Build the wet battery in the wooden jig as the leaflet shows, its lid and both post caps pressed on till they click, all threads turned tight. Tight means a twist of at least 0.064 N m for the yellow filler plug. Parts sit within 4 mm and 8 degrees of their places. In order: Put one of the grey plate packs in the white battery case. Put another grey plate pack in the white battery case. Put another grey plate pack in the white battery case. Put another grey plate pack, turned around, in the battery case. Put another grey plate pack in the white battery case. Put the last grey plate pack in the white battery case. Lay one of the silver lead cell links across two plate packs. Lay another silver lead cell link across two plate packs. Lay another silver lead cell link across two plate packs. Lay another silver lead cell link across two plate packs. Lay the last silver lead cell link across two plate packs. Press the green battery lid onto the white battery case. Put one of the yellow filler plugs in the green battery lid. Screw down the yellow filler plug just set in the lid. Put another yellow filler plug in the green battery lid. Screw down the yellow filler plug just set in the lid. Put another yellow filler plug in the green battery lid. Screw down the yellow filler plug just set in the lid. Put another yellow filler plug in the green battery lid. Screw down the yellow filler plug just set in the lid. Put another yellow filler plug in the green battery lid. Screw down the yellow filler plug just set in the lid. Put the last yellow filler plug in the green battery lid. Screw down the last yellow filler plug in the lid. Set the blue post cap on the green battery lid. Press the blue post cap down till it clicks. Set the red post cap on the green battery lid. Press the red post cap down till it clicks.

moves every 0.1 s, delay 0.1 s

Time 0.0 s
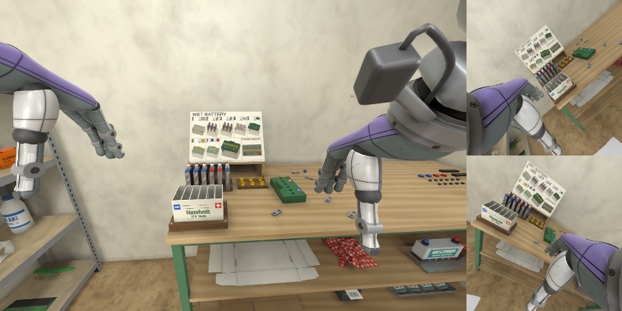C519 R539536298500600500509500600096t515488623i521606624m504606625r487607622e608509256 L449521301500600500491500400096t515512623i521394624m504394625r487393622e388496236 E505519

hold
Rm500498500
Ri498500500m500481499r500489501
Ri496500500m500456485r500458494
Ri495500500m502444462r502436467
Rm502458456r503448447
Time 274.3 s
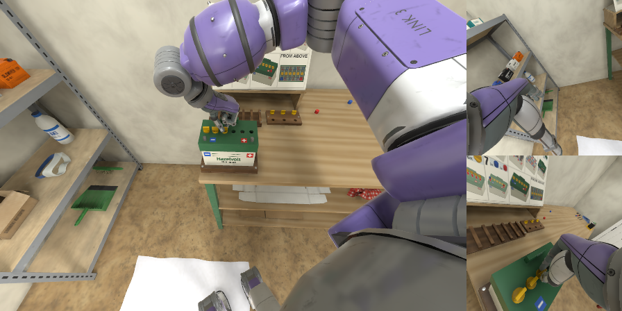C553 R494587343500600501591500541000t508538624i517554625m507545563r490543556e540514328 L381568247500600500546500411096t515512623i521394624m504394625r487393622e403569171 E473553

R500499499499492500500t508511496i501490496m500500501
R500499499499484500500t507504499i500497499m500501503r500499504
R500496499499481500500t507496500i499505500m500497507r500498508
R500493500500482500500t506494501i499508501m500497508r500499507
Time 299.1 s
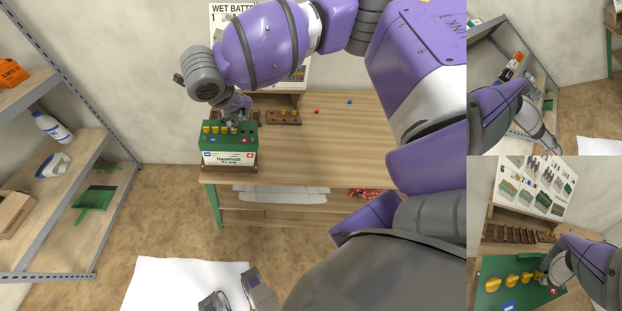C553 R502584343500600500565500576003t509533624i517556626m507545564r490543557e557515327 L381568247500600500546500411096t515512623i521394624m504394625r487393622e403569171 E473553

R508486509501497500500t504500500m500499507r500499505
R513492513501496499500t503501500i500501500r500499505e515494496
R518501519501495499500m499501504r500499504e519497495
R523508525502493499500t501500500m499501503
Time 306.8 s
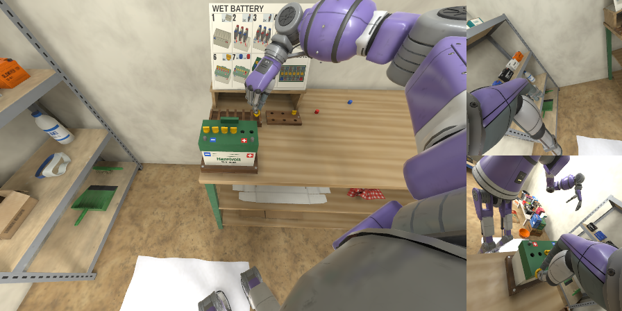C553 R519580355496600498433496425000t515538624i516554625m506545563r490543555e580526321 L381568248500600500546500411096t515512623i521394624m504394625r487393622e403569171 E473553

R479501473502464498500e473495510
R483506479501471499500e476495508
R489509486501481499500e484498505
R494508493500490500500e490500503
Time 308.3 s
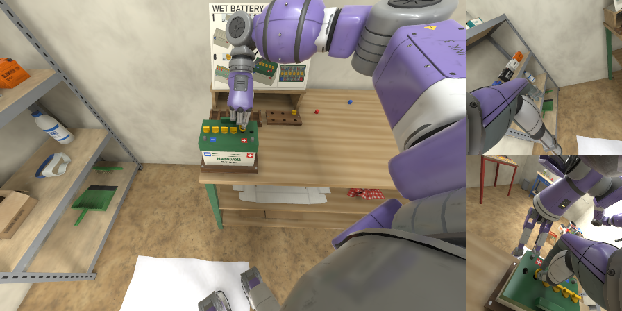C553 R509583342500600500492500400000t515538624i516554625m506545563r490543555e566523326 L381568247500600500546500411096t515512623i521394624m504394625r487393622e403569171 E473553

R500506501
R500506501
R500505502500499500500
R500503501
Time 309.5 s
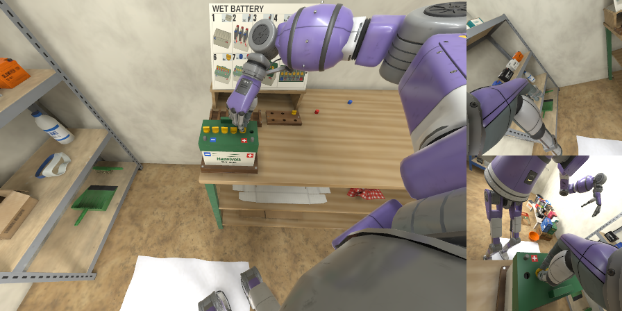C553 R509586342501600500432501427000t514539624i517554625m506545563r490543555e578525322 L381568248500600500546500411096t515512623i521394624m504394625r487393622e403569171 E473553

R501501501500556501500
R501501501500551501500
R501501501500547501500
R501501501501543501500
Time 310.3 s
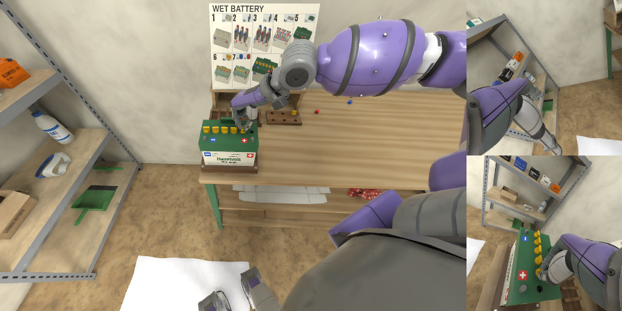C553 R509586342501600500416501554000t514539624i517555625m506545563r490543555e600525307 L381568248500600500546500411096t515512623i521394624m504394625r487393622e403569171 E473553

R500501501500545500500e485496514
R500501501500550500500
R500501501501554500500
R501501500501558500500e451494531
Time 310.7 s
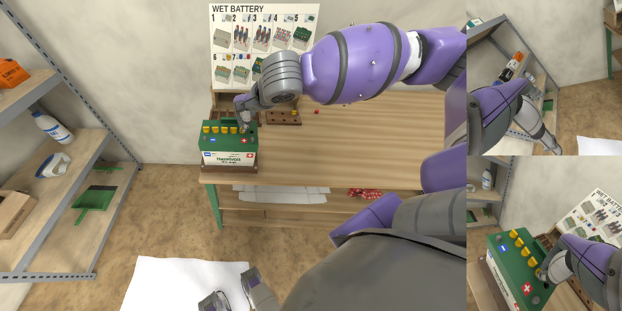C553 R509586343500600499470501595000t515538624i517554625m506545563r490543555e593524313 L381568248500600500546500411096t515512623i521394624m504394625r487393622e403569171 E473553

R500501500501550499500
R500500500500528499500
R500500500500509499500i501491497
hold
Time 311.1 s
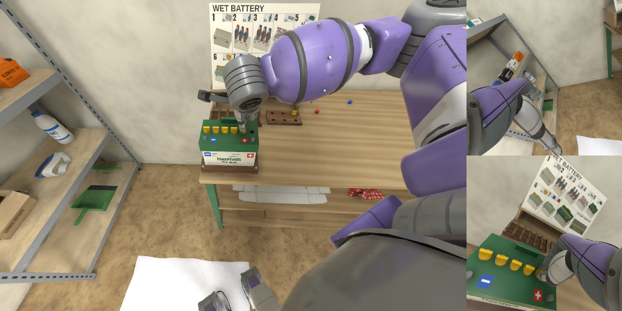C553 R509586343500600500526500597000t515538624i517554625m506545563r490543555e577523322 L381568247500600500546500411096t515512623i521394624m504394625r487393622e403569171 E473553

R500500500500500500500
R500500500500495500500t502508497i501494498
R501498500500484500500t500501500i500499500
R501496500499470500500t500499500i500501500
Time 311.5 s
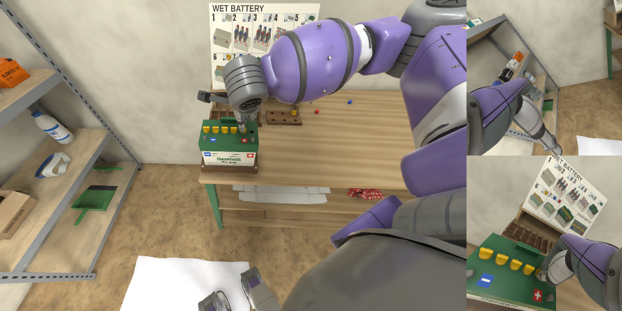C553 R509586343500600500521500598000t515538624i516554625m506545563r490543555e577523322 L381568247500600500546500411096t515512623i521394624m504394625r487393622e403569171 E473553

R501493500499455500500t500498500i500501500e544499475
R501492500500446501500i500502499e548501468
R500494499500447501500t500497500e539505471
R500497500500451501500i500504500m500500501r500500501e527504478
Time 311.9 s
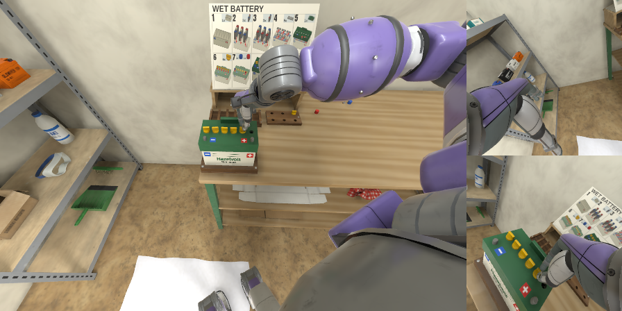C553 R509584343501600500456501590000t516536624i516556625m506545563r490543555e592523313 L381568248500600500546501411096t515512623i521394624m504394625r487393622e403569171 E473553

R500498501500454501500i499504501m500501504r500498505
R500498501500457501500m500499507r500497506
R500499501500459501500t499499500i499502500m500499504r500497507
R500500501500459501500m500499506r500499505
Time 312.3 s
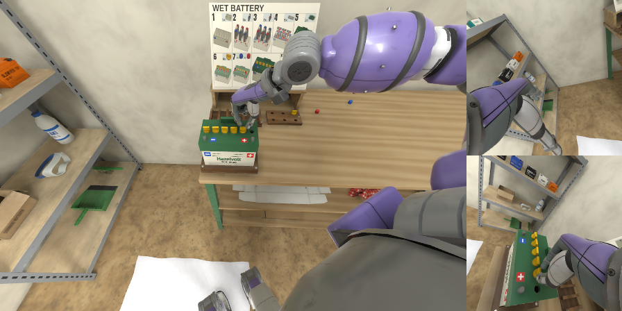C553 R509583342501600500411501545004t516533624i516560626m506545568r490541561e600524307 L381568247500600500546500411096t515512623i521394624m504394625r487393622e403569171 E473553

R499499501500458501500i500501500m500499504r500500504
R499499500500458500500m500499504e483505515
R499500500500451500500m500500502
R500501499500444500500m500500502
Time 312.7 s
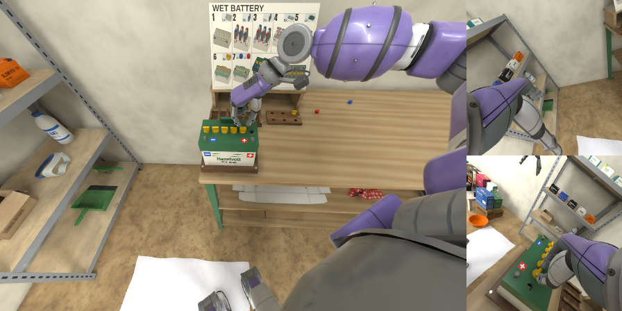C553 R509583343501600500401501485005t515533624i516561625m506543573r490540565e596525311 L381568247500600500546500411096t515512623i521394624m504394625r487393622e403569171 E473553

R499501499500440500500
R499502500500438500500
R499504500500438500500r500500501
R500506500500440499500e449498519
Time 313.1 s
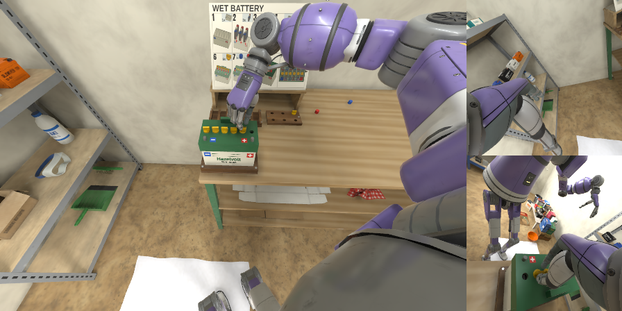C553 R509583343499600500448500414005t515533624i516561626m506543574r490540565e579528321 L381568247500600500546500411096t515512623i521394624m504394625r487393622e403569171 E473553

R500505500500458499500e463495512
R500502500500483499500
R502501500
R502500500501500499500
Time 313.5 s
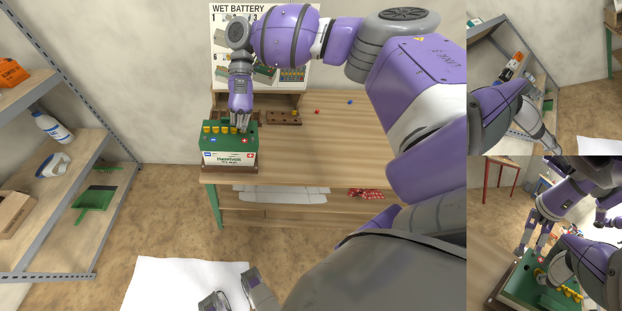C553 R509585342499600499495499400005t515533624i516561626m506543574r490540566e565527327 L381568248500600500546500411096t515512623i521394624m504394625r487393622e403569171 E473553

hold
Rt500502500i500498500
R500502500500501500500t500505500i500495500
R500504500500503500500
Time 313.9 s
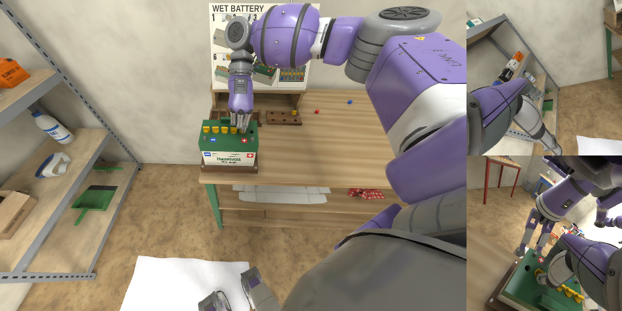C553 R509585342500600500494500400004t515533624i516561626m506543574r490540566e565527327 L381568248500600500546500411096t515512623i521394624m504394625r487393622e403569171 E473553

R500503500500511500500t500505500i500494500
R500501500500520500500t500504500i501494500
R500501500500533500500t500499500
R500501500500545500500t501504499i501495498m500500499r500500499e537498486
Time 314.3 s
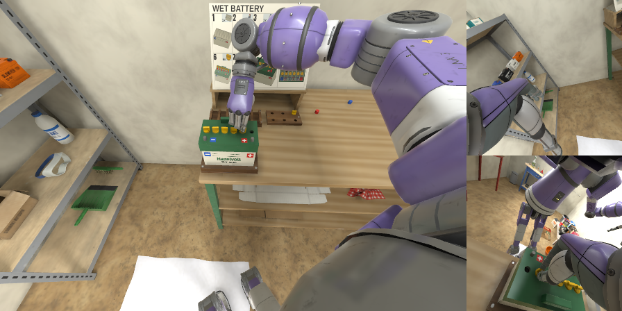C553 R509586342500600500473500404000t515537625i516556627m506543574r490540566e569528326 L381568248500600500546500411096t515512623i521394624m504394625r487393622e403569171 E473553

R501501501500551500500t502510497i502491496m500500497r500500497
R501501501500553500500t503515495i502488495
R501501501500552500500t503513495m500500497r500500497
R501501500501552500500i502487495m500500497r500500497e537496475
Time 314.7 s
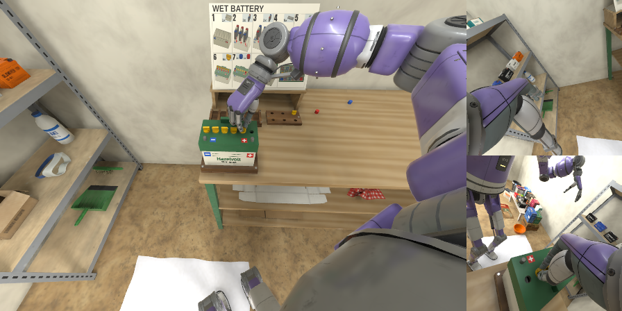C553 R509586343501600500415501448000t514539624i517556626m506543572r490540564e585528318 L381568248500600500546500411096t515512623i521394624m504394625r487393622e403569171 E473553

R501501500501550501500t502511496m500500497
R501501500500545501500m500500497r500500497
R501501500500543500500m500500497r500501497
R500501500500541499500
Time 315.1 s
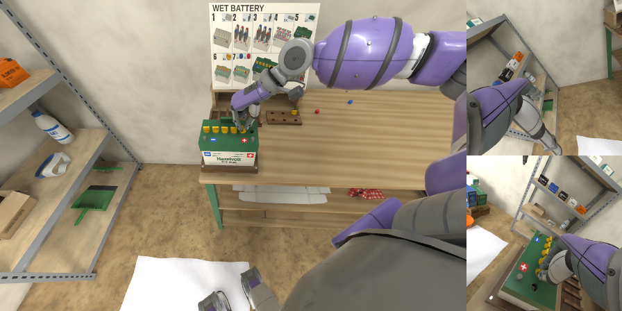C553 R509586342500600500401500516000t514539624i517556626m506543568r490540560e598527309 L381568247500600500546500411096t515512623i521394624m504394625r487393622e403569171 E473553

R500501500500541500500t503511496m500500497r500501497
R501502500500544500500
R501501500501547500500
R500501500500550499500m500501498r500501499
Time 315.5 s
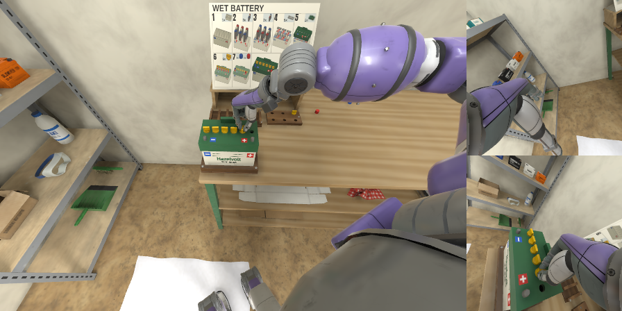C553 R509586342500600500429500571000t515539624i517556626m507543565r490541557e600527307 L381568247500600500546500411096t515512623i521394624m504394625r487393622e403569171 E473553

R500501500500552499500e465496527
R500501500500553499500
R500501500500553499500
R500501500501542499500
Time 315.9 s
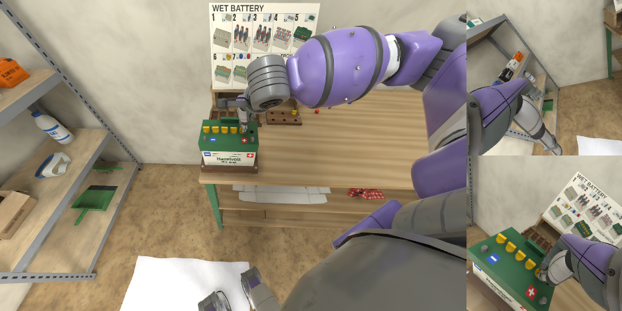C553 R509586342499600500498500600000t515538624i517555626m507544563r490542556e588526317 L381568247500600500546500411096t515512623i521394624m504394625r487393622e403569171 E473553

R500500500501521499500
R500500500
hold
hold
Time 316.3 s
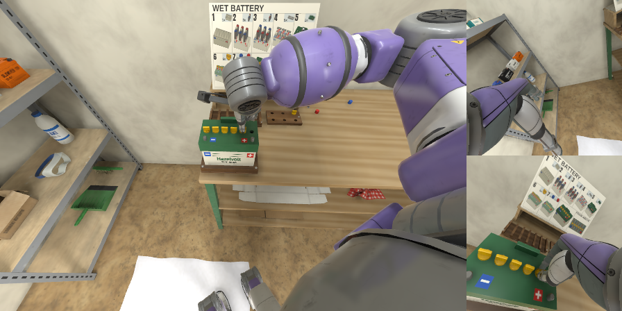C553 R509586342500600501526499597000t515538624i517555626m507544563r490542556e577527322 L381568247500600500546500411096t515512623i521394624m504394625r487393622e403569171 E473553

R500498500499488500500t502506498i500494498e511495494
R500496500499474500500t499500500i499500500
R500494501499458500500t500499500i500501500
R500492500500447500500t500498500i501502500
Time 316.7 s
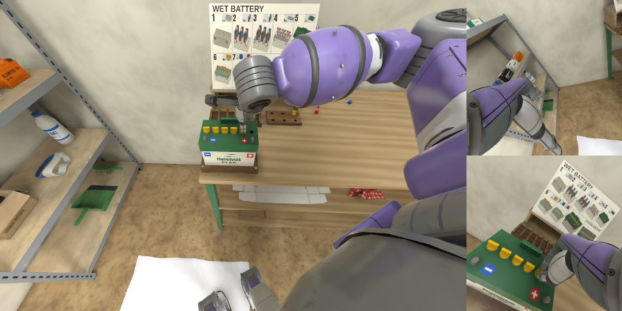C553 R509586343500600500501500600000t515537624i517556626m507544563r490542556e582526320 L381568248500600500546500411096t515512623i521394624m504394625r487393622e403569171 E473553

R501493500500444500500t500498500i501502500
R501496499500449501500t500497500i500504500m500500501
R500498500499452501500t500497500i499505500m500499505r500499504
R500498501500455501500i498504500m500500506r500498506
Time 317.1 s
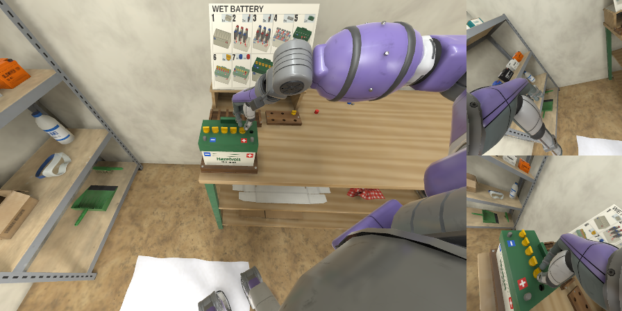C553 R509584342501600500430501572002t515534624i517558626m507544564r490542556e598527309 L381568248500600500546500411096t515512623i521394624m504394625r487393622e403569171 E473553

R500499501500458501500i499502500m500498505r500498507e501496499
R500500501500458501500i499500500m500500506r500499505
R499499501500457501500t500499500r500500504
R499499500500456500500
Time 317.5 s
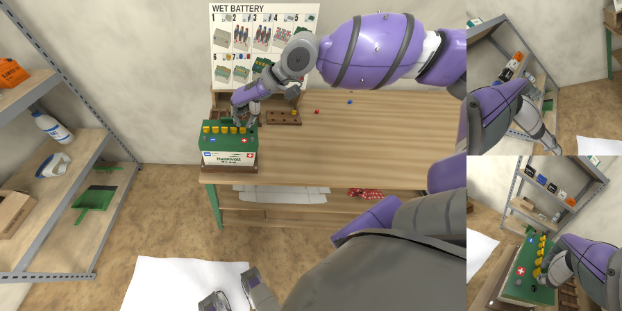C553 R509583343501600500402500518004t515533624i516561626m507543571r490540564e599526308 L381568247500600500546500411096t515512623i521394624m504394625r487393622e403569171 E473553

R500500499499450500500m500500502
R500501499499443500500
R499502499500439500500
R499502500500440500500
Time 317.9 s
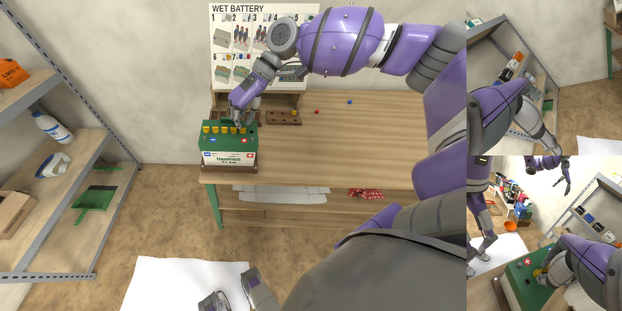C553 R509583343500600500417500444005t515532624i516561626m507543574r490540566e589527316 L381568247500600500546500411096t515512623i521394624m504394625r487393622e403569171 E473553

R499504500500439500500e449503523
R500506499500441499500e450498519
R500505499500459499500e466497511
R500502500500483499500
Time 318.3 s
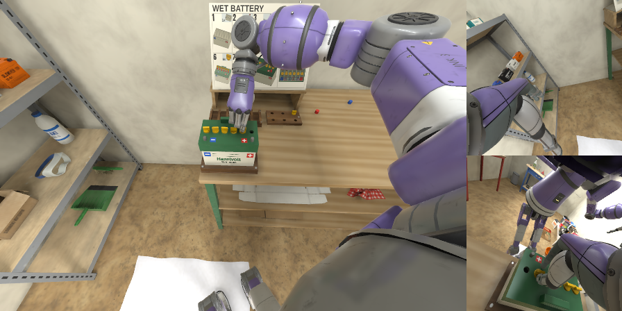C553 R509585342499600500487499401005t515532624i516561626m507543574r490540566e569528326 L381568247500600500546500411096t515512623i521394624m504394625r487393622e403569171 E473553

hold
hold
hold
hold
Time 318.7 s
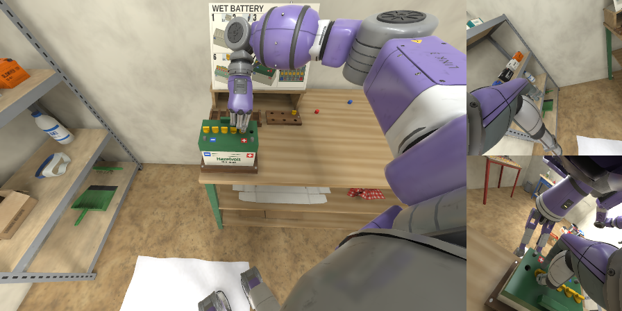C553 R509585342500600499495499400005t515532624i516561626m507543574r490540566e565528327 L381568247500600500546500411096t515512623i521394624m504394625r487393622e403569171 E473553

R500502500501502499500t500504500i500495500
R501504500501504499500t500505500i500494500
R501504500500512500500i501494500
R500502501500522501500t500504500i501493499
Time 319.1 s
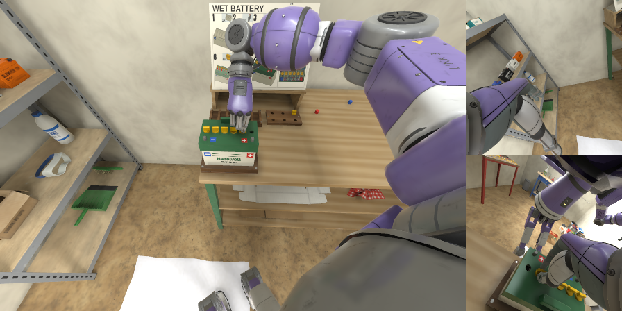C553 R509587342501600500490500401000t515536624i516557626m507543574r490540566e565529327 L381568247500600500546500411096t515512623i521394624m504394625r487393622e403569171 E473553

R500500501500538500500t500504500i500498499
R501501500500551500500t501500500i500497499e543498483
R501501501500556500500t501505498i501492497m500500499
R500501501500557500500t502509497i502487496m500500497r500500497
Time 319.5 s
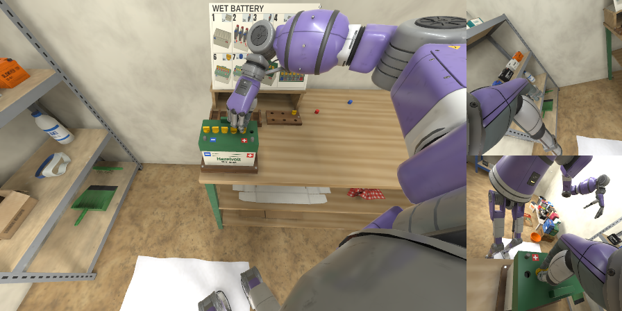C553 R509587343501600500435501424000t514537625i516556626m507543574r490540566e577529322 L381568247500600500546500411096t515512623i521394624m504394625r487393622e403569171 E473553

R500501501501557501500t502512495i503484494
R501501501501555501500m500500497e536495474
R501501501500549501500m500500497r500500497
R501501500500544501500m500500497
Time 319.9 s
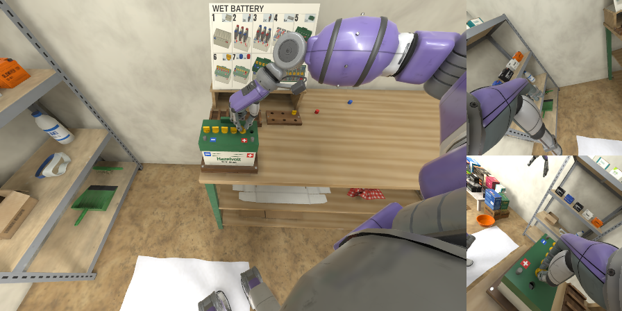C553 R509587343501600500400501494000t515538624i517555626m507543571r490540563e594528312 L381568248500600500546500411096t515512623i521394624m504394625r487393622e403569171 E473553

R501501500500541500500m500500497r500500497
R502501500500541499500t502512496m500500497r500501497
R501501500500540499500
R501501500501541500500m500500497r500501497
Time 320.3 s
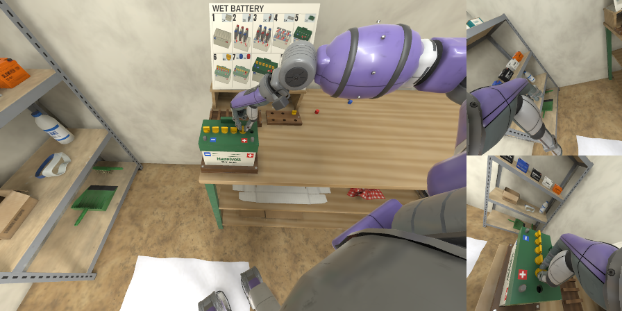C553 R509587343500600500415501552000t515538624i517555626m507543567r490541559e600527307 L381568247500600500546500411096t515512623i521394624m504394625r487393622e403569171 E473553

R501501500501546500500
R501501500500551500500
R501501500500555499500m500501498r500501499e462499529
R500501500500557499500
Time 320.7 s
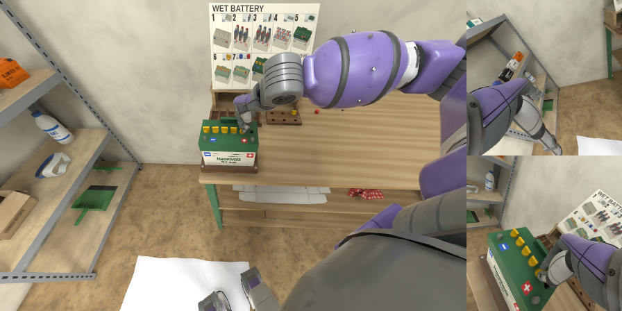C553 R509587343499600500468500595000t515538624i517555626m507543564r490542557e595528312 L381568247500600500546500411096t515512623i521394624m504394625r487393622e403569171 E473553

R500500500501550499500
R500500500500541499500
R501500500500537499500e465500515
R501500499500534499500t505511497i501489496m500501500e467492512
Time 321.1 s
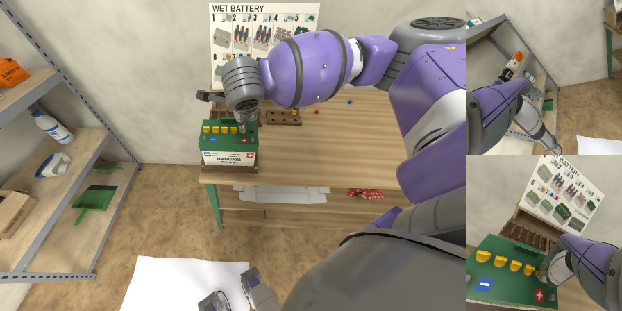C553 R509587343499600500536500593000t513537624i517554626m507544563r490543556e577529323 L381568247500600500546500411096t515512623i521394624m504394625r487393622e403569171 E473553

R500501499500534499500t506510498i501490497e468485510
R500501499500534500500t506506499i500494498e470481508
R500500499500527500500t507507498i500493498m500500501r500500501e478484505
R501500499499518499500t508509497i500492497e486490502
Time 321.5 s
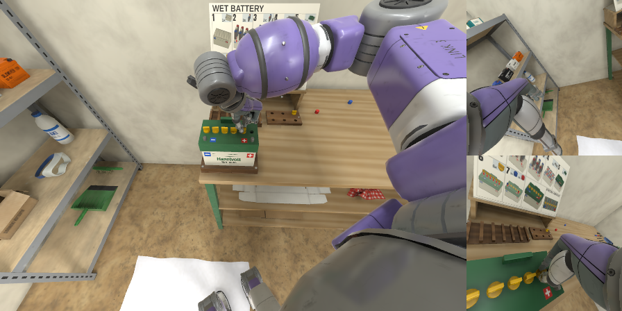C553 R509587343500600501576500565000t511536624i517554626m507545563r490543556e564523327 L381568247500600500546500411096t515512623i521394624m504394625r487393622e403569171 E473553

R501500499499512500500t509511497i501490497e490493501
R500500499500495500500m500500499r500500499e504503500
Ri501491497 L500501499
Rt510511497
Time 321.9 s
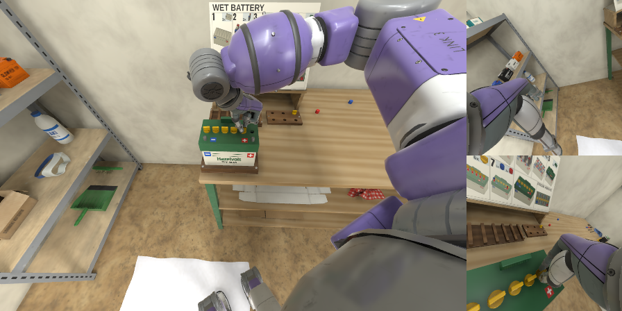C553 R509586342500600500579499561000t511536624i517554626m507545563r490543556e561521327 L381568247500600500546500411096t515512623i521394624m504394625r487393622e403569171 E473553

hold
hold
R500499500500492501500t505506498i500495498e505493498
R500499500500484501500t501500500i500499500e509487496
R500496499500481501500t500499500i500501500
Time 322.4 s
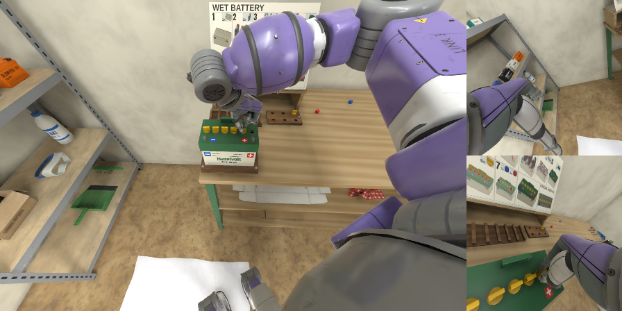C553 R509586342500600500577500564000t511536624i517554626m507545563r490543556e562521327 L381568247500600500546500411096t515512623i521394624m504394625r487393622e403569171 E473553

R500493499500482500500t500498500i500502500
R500492500500489500500t500498500i500502499
R501490500500496500500t500497500i500502500
R501487502500499500500t501494500i499508500m500500502r500499503
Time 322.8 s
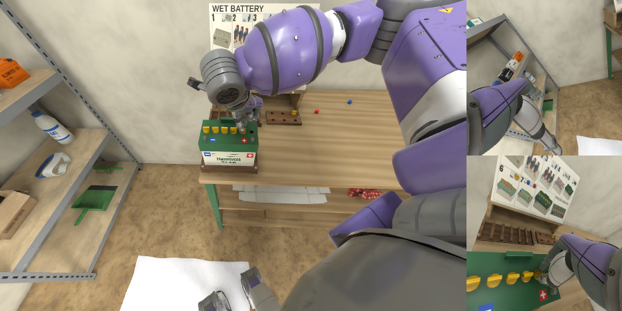C553 R509585343500600500559500580002t511534624i517556626m507545563r490543556e566518326 L381568248500600500546500411096t515512623i521394624m504394625r487393622e403569171 E473553

R503486504500499500500t503497500i499507500m500499507r500498506
R507488507500498500500t503499500m500499505r500498508
R512493511501497499500t503501500i499501499m500499507
R519503518502495499500m499499505r500500504e519501493
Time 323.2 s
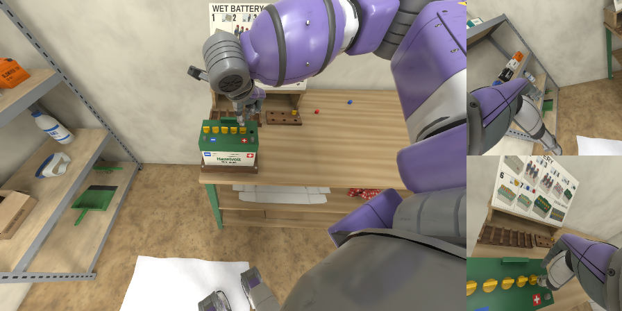C553 R511579344500600500558500582009t513530624i516563626m507544568r490541561e570516324 L381568248500600500546500411096t515512623i521394624m504394625r487393622e403569171 E473553

R525511524502494499500m499500505e526503490
R530514528502493499500r500500502e530512488
R533516532503491499500
R535520533503490498500m500500501
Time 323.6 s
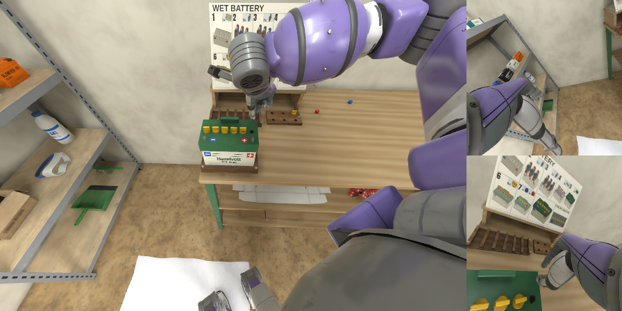C553 R521582354501600503550497586007t515531624i516563625m506544573r490540565e580517320 L381568247500600501546501411096t515512623i521394624m504394625r487393622e403569171 E473553

R535518534504491499500
R536519534504491499500
R535519533504491499500
R535519533503491499500
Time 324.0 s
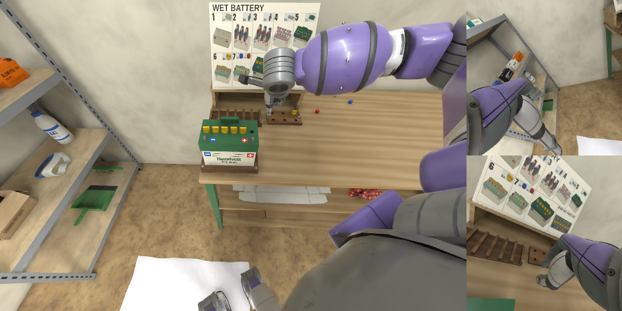C553 R536590368503600508538492592007t515531624i516563625m506544574r490540566e593524313 L381568247500600500546500411096t515512623i521394624m504394625r487393622e403569171 E473553

R534519533503491499500e513506489
R536519534504491499500e511505490
R536519535504490500500e508504493
R535519533504491500500
